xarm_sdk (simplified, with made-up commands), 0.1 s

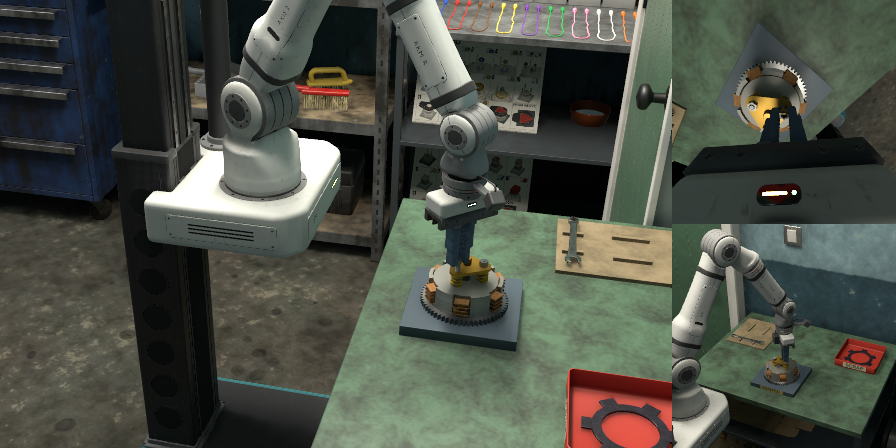R 451 -186 121, 0 0 -100, -73 -68 0, 12. Base. Camera 555 -1464 890, -20 85 -49, 97 24 1
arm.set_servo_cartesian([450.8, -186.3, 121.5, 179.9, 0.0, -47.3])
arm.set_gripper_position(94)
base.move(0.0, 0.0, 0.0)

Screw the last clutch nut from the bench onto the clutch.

arm.set_servo_cartesian([450.9, -186.3, 112.5, 179.8, 0.3, -47.3])
arm.set_gripper_position(1)
base.move(-0.2, 0.0, 0.0)
